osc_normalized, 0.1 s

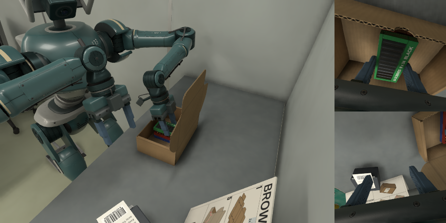R 418 -132 199, 34 -2 -94, 8 100 1, 78. L 439 101 57, 34 5 -94, -14 99 0, 56. Base. Camera 757 -414 596, -43 67 -60, 83 56 3

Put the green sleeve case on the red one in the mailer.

[0.000, 0.000, 0.000, 0.000, 0.000, 0.000, -0.41, 0.001, 0.000, -0.017, 0.000, 0.000, 0.000, 0.10, 0.000, 0.000, 0.000]
